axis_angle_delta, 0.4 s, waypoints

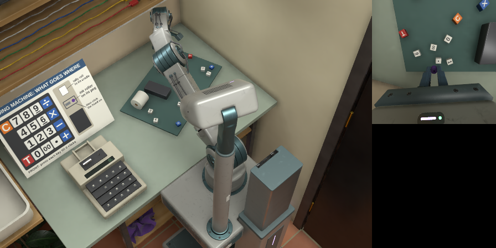R 696 -221 74, 0 0 -100, -45 89 0, 15. Base. Camera -530 623 1674, 45 -35 -82, -65 -76 -3

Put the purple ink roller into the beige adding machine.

position: -5.8 12.5 3.5; rotation: 0.00 0.02 1.00 14.5; gripper: 0.7
base: 0.0 0.0 0.0
